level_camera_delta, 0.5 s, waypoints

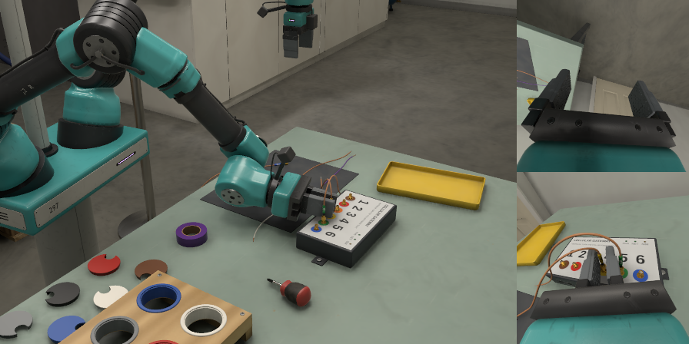R 126 621 1023, 94 12 -31, -31 0 -95, 13. L 100 482 1624, 0 100 0, 43 0 90, 94. Camera 684, -1 47 88, 100 2 0

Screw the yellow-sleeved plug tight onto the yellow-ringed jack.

R499501502500490500487 L500500501
